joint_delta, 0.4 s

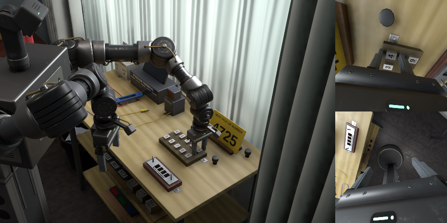R joints 127 18 -100 131 -67 27 -154, 371 -108 332, 0 0 -100, 0 -100 0, 110. L joints 89 27 -124 70 -57 11 96, 603 314 37, 0 0 -100, -65 -76 0, 43. Torso joints 775. Base. Camera 751 -957 1164, -18 79 -59, 97 22 0

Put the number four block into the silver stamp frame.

L500500500501500499500463 B500500500
